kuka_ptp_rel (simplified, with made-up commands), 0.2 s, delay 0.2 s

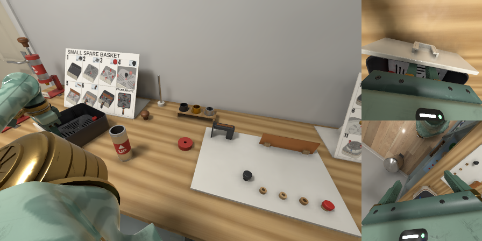R joints 143 50 -86 112 -106 146 -167, 346 -222 349, 0 0 -100, 0 100 0, 110. L joints 125 139 -92 88 117 -129 13, 40 711 36, 1 0 -100, -33 94 0, 20. Torso joints 280. Base. Head 52 37. Camera 144 68 448, 49 62 -61, 78 -62 0

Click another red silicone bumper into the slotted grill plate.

R: PTP_REL {A1 -0.04, A2 -0.19, A3 0.04, A4 -0.07, A5 0.02, A6 -0.02, A7 0.12}
L: PTP_REL {A1 1.03, A2 0.11, A3 -1.02, A4 -0.45, A5 -1.33, A6 0.78, A7 -0.87}
L: GRIP(0.4)
